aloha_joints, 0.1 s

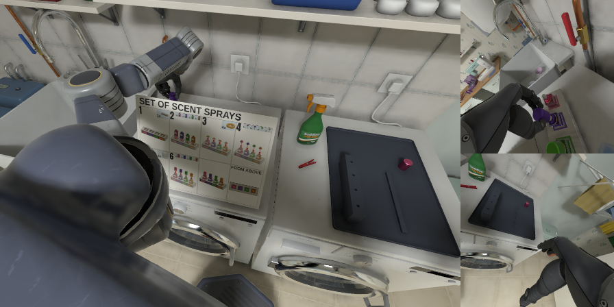R joints 95 49 -58 131 62 -101 10, 344 -342 204, 0 0 -100, 100 0 0, 96, tips 15 -12 123, 21 106 124, 4 106 125, -13 107 122, -28 104 102. L joints 65 85 -88 54 48 -96 100, 461 637 153, 0 0 -100, 37 -93 0, 20, tips 14 -28 124, 24 -62 125, 7 -63 125, -10 -43 56, -22 -42 51. Torso joints 621. Base. Head 39 52. Camera 91 48 625, 48 39 -79, 63 -78 0
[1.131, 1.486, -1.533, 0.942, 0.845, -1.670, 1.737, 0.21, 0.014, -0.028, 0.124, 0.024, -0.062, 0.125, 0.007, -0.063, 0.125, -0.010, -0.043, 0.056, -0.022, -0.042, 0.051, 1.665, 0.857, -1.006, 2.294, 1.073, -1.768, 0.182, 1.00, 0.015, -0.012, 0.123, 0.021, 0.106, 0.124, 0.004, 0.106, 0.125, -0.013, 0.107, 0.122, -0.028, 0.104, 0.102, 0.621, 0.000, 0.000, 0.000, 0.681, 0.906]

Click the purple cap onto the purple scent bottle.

[1.130, 1.481, -1.534, 0.939, 0.842, -1.665, 1.738, 0.05, 0.018, -0.055, 0.114, 0.021, -0.049, 0.120, 0.006, -0.050, 0.119, -0.010, -0.043, 0.055, -0.021, -0.041, 0.051, 1.665, 0.857, -1.006, 2.294, 1.073, -1.768, 0.182, 1.00, 0.015, -0.012, 0.123, 0.021, 0.106, 0.124, 0.004, 0.106, 0.125, -0.013, 0.107, 0.122, -0.028, 0.104, 0.102, 0.621, 0.000, 0.000, 0.000, 0.681, 0.906]
